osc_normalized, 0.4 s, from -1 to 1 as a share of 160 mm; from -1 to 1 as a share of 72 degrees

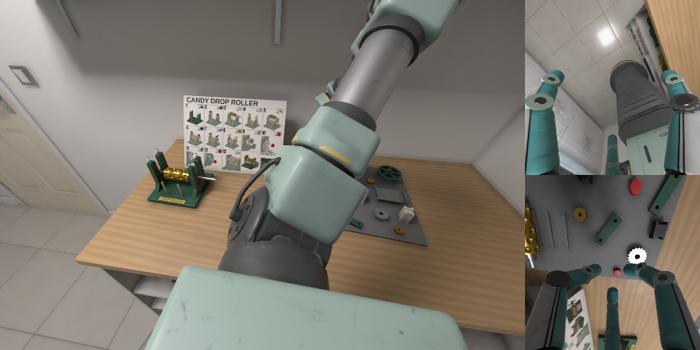R -50 -627 123, 0 -1 -100, 46 89 -1, 38, tips 0 -27 147, 24 13 147, -23 14 147. L 452 12 433, 0 0 -100, 0 -100 0, 142, tips 0 82 147, 71 -41 147, -71 -41 147. Base. Head -80 42. Camera 38 -85 583, 13 -73 -67, -98 -18 0

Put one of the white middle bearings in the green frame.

[-0.553, -0.078, -0.121, 0.001, -0.005, -0.210, 0.46, 0.000, 0.000, 0.000, 0.000, 0.000, 0.000, 0.000, 0.000, 0.000, 0.000, 0.000, 0.000, 0.000, 0.000, 0.000, -1.00, 0.000, 0.000, 0.000, 0.000, 0.000, 0.000, 0.000, 0.000, 0.000, 0.000, 0.000, 0.000, 0.000, 0.000]
